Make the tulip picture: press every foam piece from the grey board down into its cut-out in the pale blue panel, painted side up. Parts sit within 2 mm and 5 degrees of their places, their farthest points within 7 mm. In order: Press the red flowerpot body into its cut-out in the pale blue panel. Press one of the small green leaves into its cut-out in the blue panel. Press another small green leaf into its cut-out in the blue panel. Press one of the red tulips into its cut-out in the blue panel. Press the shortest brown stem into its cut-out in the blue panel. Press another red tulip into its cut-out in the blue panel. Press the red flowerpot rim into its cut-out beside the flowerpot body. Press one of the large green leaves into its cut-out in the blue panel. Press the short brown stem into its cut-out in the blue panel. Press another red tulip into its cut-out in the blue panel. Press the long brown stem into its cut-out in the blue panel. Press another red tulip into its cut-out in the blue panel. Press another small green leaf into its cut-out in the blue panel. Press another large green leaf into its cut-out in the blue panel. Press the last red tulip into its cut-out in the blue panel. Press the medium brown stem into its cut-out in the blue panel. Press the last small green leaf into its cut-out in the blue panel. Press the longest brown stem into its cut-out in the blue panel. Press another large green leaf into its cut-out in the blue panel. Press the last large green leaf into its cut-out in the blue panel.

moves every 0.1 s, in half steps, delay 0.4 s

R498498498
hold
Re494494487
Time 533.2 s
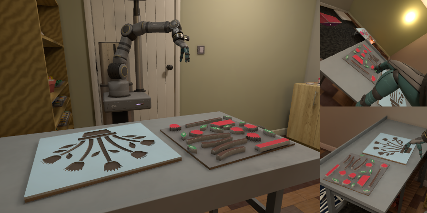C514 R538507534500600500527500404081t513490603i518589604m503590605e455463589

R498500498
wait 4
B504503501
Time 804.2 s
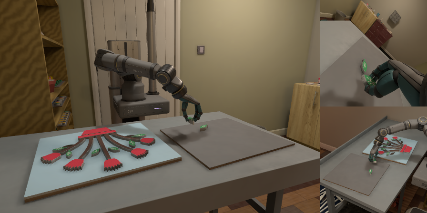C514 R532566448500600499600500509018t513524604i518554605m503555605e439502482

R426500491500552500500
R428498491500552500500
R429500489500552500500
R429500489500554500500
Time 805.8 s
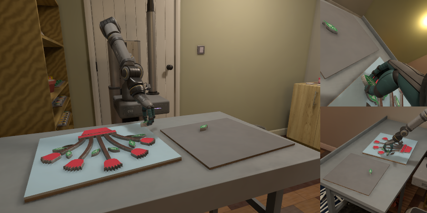C514 R488566442500600502550502413018t513524604i518554605m503555605e447465513

R461518492494534501500
R469520493494524501500
R475522495
R482518496498508502500
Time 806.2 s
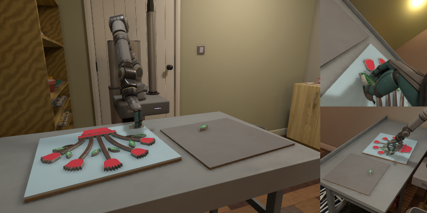C514 R478569441500600504524504403018t513524604i518554605m503555605e459462514

hold
hold
R498502500500500502500
hold
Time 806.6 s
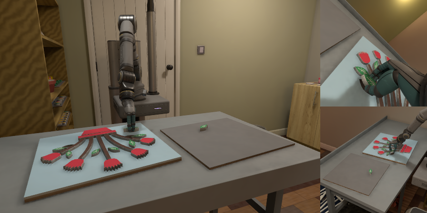C514 R473572440500600501512501401018t513524604i518554605m503555605e465463512

hold
hold
hold
hold
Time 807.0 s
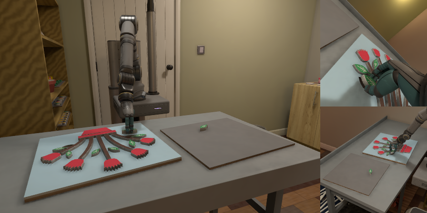C514 R472573440500600500511500401018t513524604i518554605m503555605e466463511

hold
R500500498
R502500498
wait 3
R498504498
R497508495500502500500
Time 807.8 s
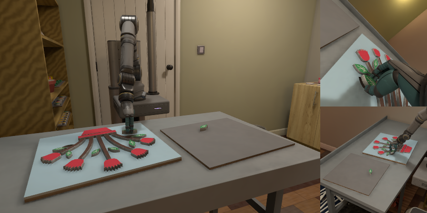C514 R473573440499600500511500401018t513524604i518554605m503555605e467463511

R497512495
R499514496
R498514498
R500514500
hold
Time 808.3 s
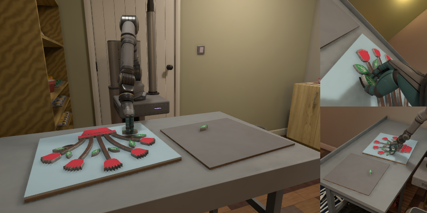C514 R473574439499600500511500401018t513524604i518554605m503555605e467464510

hold
hold
Rt501503500i500499500
hold
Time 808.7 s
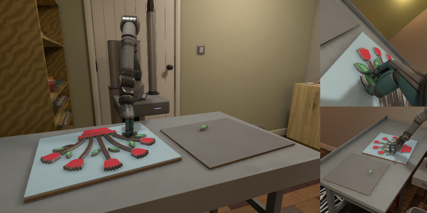C514 R472576439499600500510500401018t513524604i518554605m503555605e468465509

hold
R498500498t500501500i500499500
Rt500499500
Ri500501500m500501500
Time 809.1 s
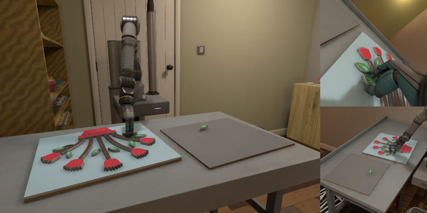C514 R473577439499600500510500401018t513524604i518554605m503555605e468465509

R500498498t500498500i500502500m500502500
R500492498t500497500i500503500m500503500
R500484498m500503500
R498478500
R497476504i500501500
